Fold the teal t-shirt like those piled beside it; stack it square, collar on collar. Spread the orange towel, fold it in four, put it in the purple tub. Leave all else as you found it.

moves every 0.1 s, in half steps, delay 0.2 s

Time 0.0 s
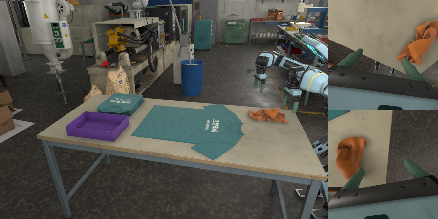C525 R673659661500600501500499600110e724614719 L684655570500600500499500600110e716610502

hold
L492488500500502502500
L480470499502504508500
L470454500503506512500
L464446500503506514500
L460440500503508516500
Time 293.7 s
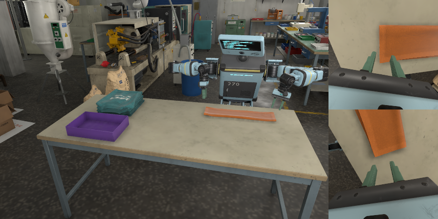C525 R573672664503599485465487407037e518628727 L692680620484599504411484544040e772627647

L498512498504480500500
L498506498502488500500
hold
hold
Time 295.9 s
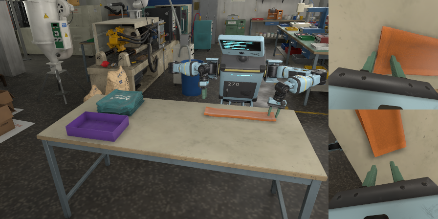C525 R573672664503599485465487407037e518628727 L689695620488599503405488529040e767630643

L498508500500500500503
hold
L500506500500500500497
L500506500500500500494
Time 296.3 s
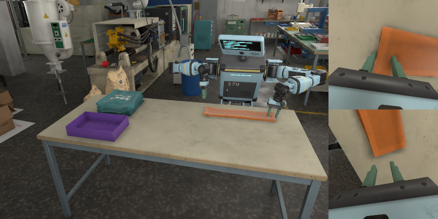C525 R573672664503599485465487407037e518628727 L688695620488599503405488529042e767631642

hold
L500506500500500500494
hold
L502508500
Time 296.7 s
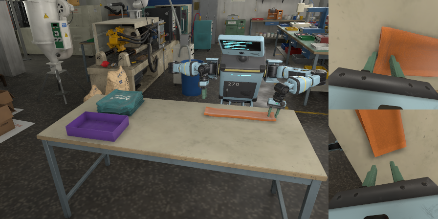C525 R573672664503599485465487407037e517628727 L688696621488599503405488529031e767631642

hold
L502508500502500498494
hold
L504506498500500498494
L504508498
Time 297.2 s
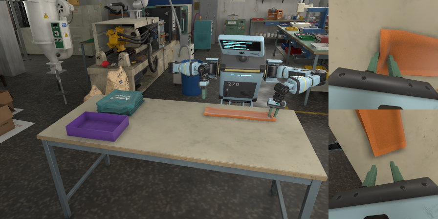C525 R573672664503599485465487407037e517628727 L688696621488599504405487529026e767631642

L504508498500498498493
hold
L506510498500500498493
L506510498500500498493
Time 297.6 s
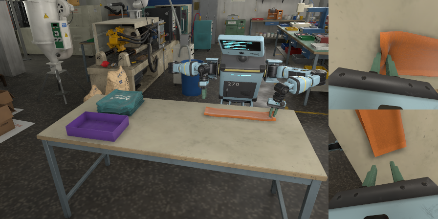C525 R573672664503599485465487407037e517628727 L688695621487599504405487529015e767631642

L506508500500500498495
L506508500500500498495
L506510498500500498495
hold
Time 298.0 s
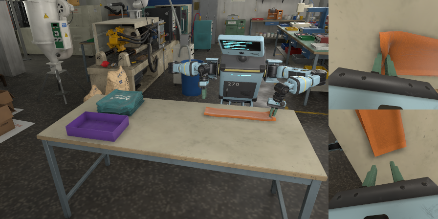C525 R573672664503599485465487407037e518628727 L687695621487599504405486529010e767631642

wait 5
L508508498
hold
hold
L500500500500500500500
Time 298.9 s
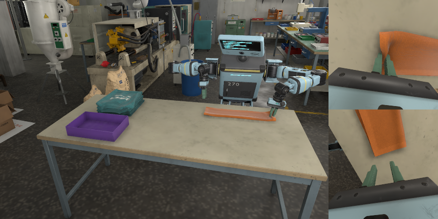C525 R573672664503599485465487407037e518628727 L688695621487599504405486529009e767631643

L502494500498500498500
R500500500 L504490502498498494500
L500480502498498494500
L496472502
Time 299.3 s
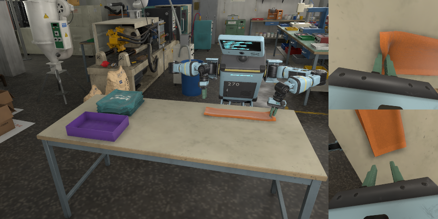C525 R573672664503599485465487407037e518628727 L688694621488599503405488529008e767630642

L494468504498498500500
L492466504496498500500
L490466503
L488466503498500498500
